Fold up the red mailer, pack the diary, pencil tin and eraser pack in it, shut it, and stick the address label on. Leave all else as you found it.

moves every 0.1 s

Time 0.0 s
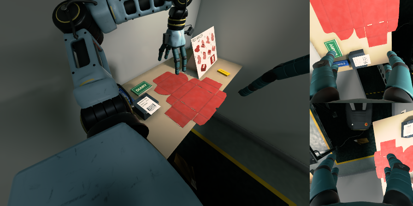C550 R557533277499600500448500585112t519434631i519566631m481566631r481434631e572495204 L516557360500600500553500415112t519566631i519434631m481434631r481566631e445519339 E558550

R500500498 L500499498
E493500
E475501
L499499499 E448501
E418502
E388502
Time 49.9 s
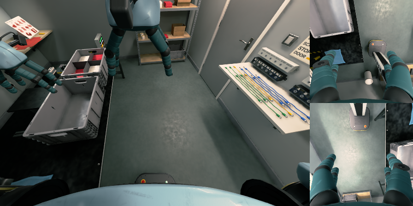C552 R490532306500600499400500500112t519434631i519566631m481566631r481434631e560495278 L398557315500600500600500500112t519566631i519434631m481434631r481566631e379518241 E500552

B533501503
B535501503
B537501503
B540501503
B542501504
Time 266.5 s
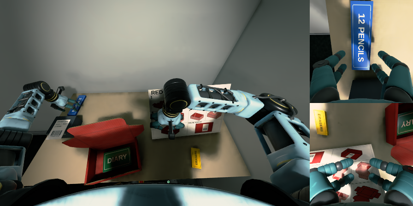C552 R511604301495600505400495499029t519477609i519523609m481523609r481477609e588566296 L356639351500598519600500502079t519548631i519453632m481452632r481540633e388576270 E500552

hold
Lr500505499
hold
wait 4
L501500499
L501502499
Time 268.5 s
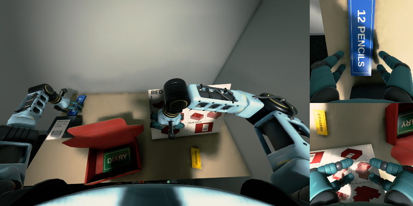C552 R511604301495600505400495499029t519477609i519523609m481523609r481477609e588566296 L356645352500598519600499501076t519545631i519454631m481454631r481546631e391577274 E500552

L502506500t500495500i500505500m500505500r500495500
L501503500t500495500i500505500m500505500r500495500
Lt500495500i500505500m500505500r500495500
Lt500495500i500505500m500505500r500495500
Lt500495500i500505500m500505500r500495500
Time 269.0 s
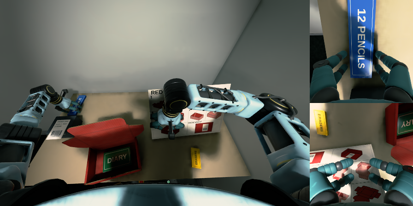C552 R511604301495600506400495499029t519477609i519523609m481523609r481477609e587566296 L356647352500598519600500501062t519538631i519460631m481458631r481541631e392577275 E500552

Lt500495500i500505500m500505500r500495500
Lt500495500i500505500m500505500r500495500
Lt500495500i500505500m500505500r500495500
Lt500495500i500505500m500501500r500495500
Lt500498500m500504500
L501499498t500492499i500513498m500513499r500488499
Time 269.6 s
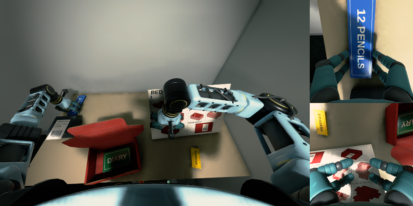C552 R510604301495600505400495499029t519477609i519523609m481523609r481477609e587566296 L356647352500598519600500501051t519533631i519465631m481463631r481536631e392577276 E500552

L501493497t500486497i500522495m500522497r500480497
L501486496t500484496i500525494m500522496r500480496
L501479495m500520496
L502477494r500480496
L502482495i500514496m500521495r500479495
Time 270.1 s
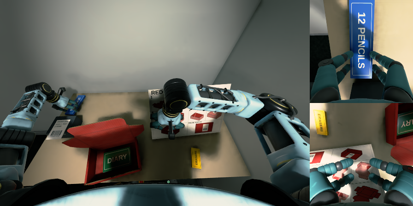C552 R511604301495600505400495499029t519477609i519523609m481523609r481477609e588566296 L356641351500598519600500501035t519525630i519474630m481467631r481533631e389577272 E500552

hold
hold
hold
hold
L509499498
L518499498
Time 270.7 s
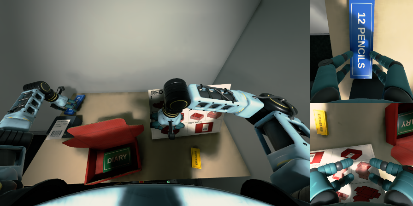C552 R511604301495600505400495499029t519477609i519523609m481523609r481477609e588566296 L357640350500598519600500501035t519526630i519474630m481467631r481533631e388577270 E500552

L527500498e495504489
L534501497
L537502497
L539503496
L539503497
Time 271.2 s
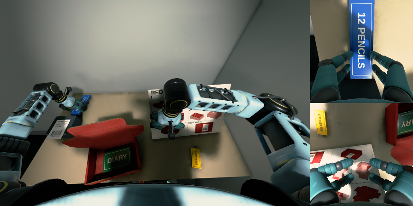C552 R511604301495600505400495499029t519477609i519523609m481523609r481477609e588566296 L369641350499598519600500501035t519526630i519474630m481467631r481533631e386579265 E500552

L537504497
L530507498
L522512498
L513514498
L507513498
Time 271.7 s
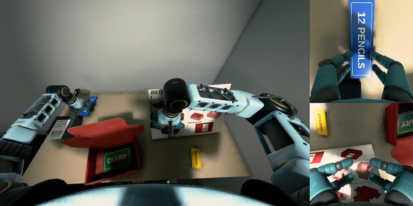C552 R511604301495600505400495499029t519477609i519523609m481523609r481477609e588566296 L379644350500598519600500501035t519525630i519474630m481467631r481533631e387582263 E500552

L503509498
L502506499499501500500
L501503499
hold
hold
L501499500500500500500
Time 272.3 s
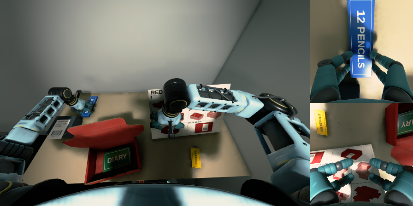C552 R510604302495600505400495499029t519477609i519523609m481523609r481477609e587566296 L380646350500598521600500501036t519525629i519473629m481467631r481532631e387583263 E500552

hold
hold
L500499499
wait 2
L501499499500500500500
hold
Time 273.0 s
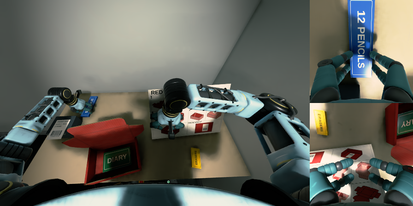C552 R511604301495600505400495499029t519477609i519523609m481523609r481477609e587566296 L380646350500598521600500501036t519525629i519474629m481467631r481532631e387582262 E500552

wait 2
Lt500495499i500509498m500513497r500488497
Lt500499500i500502500m500502500r500498500
Lt500502500i500498500m500498500r500502500
Lt500504500i500496500m500496500r500504500
Lt500511501i500490501m500493500r500507500
Lt500526501i500474501m500481500r500519500
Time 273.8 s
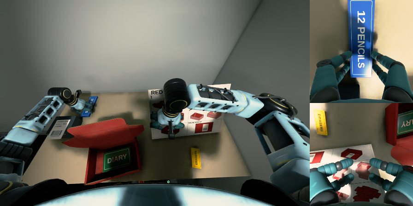C552 R511604301495600505400495499029t519477609i519523609m481523609r481477609e587566296 L380646350500598521600500501043t519530630i519471630m481463631r481537631e387582262 E500552

Lt500526501i500469500m500483500r500517500
Lt500515500i500479499m500490499r500511499
Lt500504500i500494500m500497500
Li500502501m500499500r500501500
Li500503501
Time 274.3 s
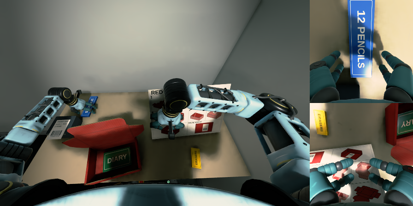C552 R511604301495600505400495499029t519477609i519523609m481523609r481477609e588566296 L380646350500598521600500501092t519553631i519445630m481448631r481552631e387582262 E500552

hold
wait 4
L501498500498500500500
L500496503493500500500
L501493505490501500500
L501491506488501500500
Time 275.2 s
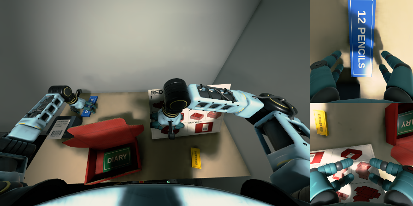C552 R511604301495600506400495499029t519477609i519523609m481523609r481477609e588566296 L380645351500599516600500501090t519553631i519447631m481447631r481553631e389582266 E500552

L502489506490501500500
L502490505492500501500
L502491503495500501500
hold
hold
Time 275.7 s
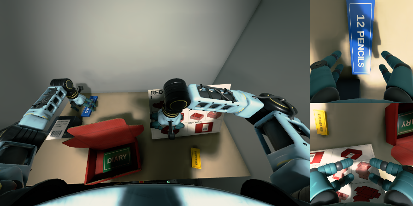C552 R511604301495600505400495499029t519477609i519523609m481523609r481477609e587566296 L380642353500600505600500500090t519553631i519447631m481447631r481553631e393580274 E500552

hold
hold
L500505499500499500500t500495500i500505500m500505500r500495500
L500510500
L501513500t500495500i500505500m500505500r500495500
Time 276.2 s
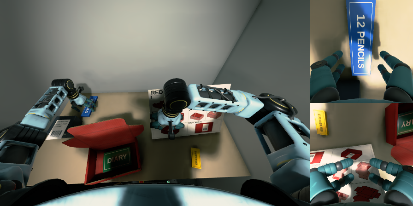C552 R511604301495600505400495499029t519477609i519523609m481523609r481477609e587566296 L380644353500600505600500501082t519549631i519451631m481451631r481549631e393580275 E500552

L501512500500499500500t500495500i500505500m500505500r500495500
L501509500t500495500i500505500m500505500r500495500
L501507500t500495500i500505500m500505500r500495500
Lt500495500i500505500m500505500r500495500
Lt500495500i500505500m500505500r500495500
